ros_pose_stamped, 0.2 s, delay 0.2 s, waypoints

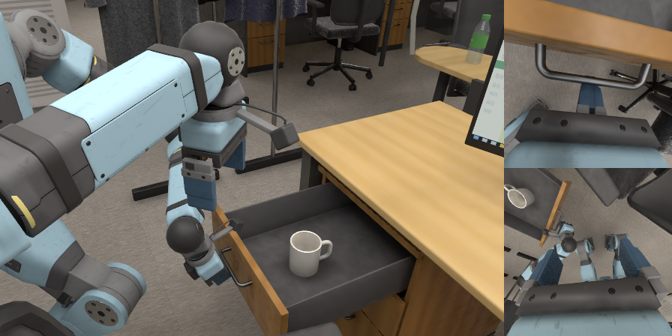R 588 48 977, 0 0 -100, 0 -100 0, 94. L 501 220 568, 30 30 -91, 71 -71 0, 0. Camera 789 -377 1297, -28 79 -54, 94 34 0
right_pose: {position: {x: 0.5880, y: 0.0477, z: 0.9772}, orientation: {x: 1.000, y: -0.001, z: 0.000, w: 0.000}}
right_gripper: {position: 0.0940}
left_pose: {position: {x: 0.5010, y: 0.2204, z: 0.5682}, orientation: {x: -0.902, y: -0.373, z: -0.200, w: 0.083}}
left_gripper: {position: 0.0000}

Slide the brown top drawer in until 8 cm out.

left_pose: {position: {x: 0.5418, y: 0.2602, z: 0.5702}, orientation: {x: -0.903, y: -0.372, z: -0.197, w: 0.080}}
